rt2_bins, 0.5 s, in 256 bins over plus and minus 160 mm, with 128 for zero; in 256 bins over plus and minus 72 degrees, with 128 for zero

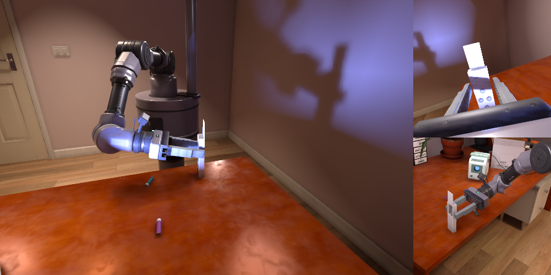R 435 418 843, -53 83 -19, 84 54 0, 52. Camera 963 692 1126, -84 -39 -38, -43 90 1

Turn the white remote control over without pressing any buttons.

0 125 133 130 88 104 133 135
